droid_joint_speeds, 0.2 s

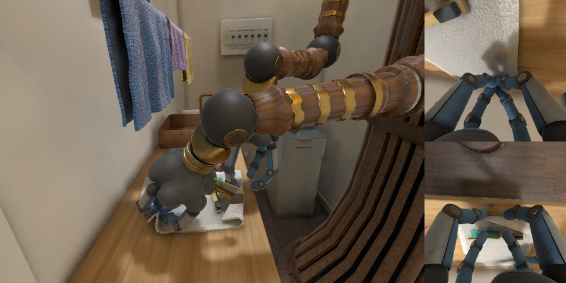R joints -32 8 -18 85 -3 -88 1, 471 146 909, 13 1 -99, 65 75 10, 54, tips 0 -37 178, 36 0 178, 0 36 178, -37 0 178. L joints 14 -1 -2 86 28 -59 -71, 664 248 894, 52 -31 -80, -48 67 -57, 5, tips 0 14 177, 8 2 174, 0 -10 174, -14 -3 176. Torso joints 667. Base. Camera 534 632 1202, 3 -93 -36, -100 -2 -3

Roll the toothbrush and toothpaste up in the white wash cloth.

[0.04, 0.04, 0.02, -0.04, 0.01, 0.01, -0.06, 0.75, 0.000, -0.002, -0.002, 0.000, 0.000, 0.002, 0.000, -0.001, 0.002, 0.001, 0.000, 0.002, 0.00, 0.00, 0.00, 0.00, 0.00, 0.00, 0.00, 1.00, 0.000, 0.000, 0.000, 0.000, 0.000, 0.000, 0.000, 0.000, 0.000, 0.000, 0.000, 0.000, 0.000, 0.000, 0.000, 0.00]
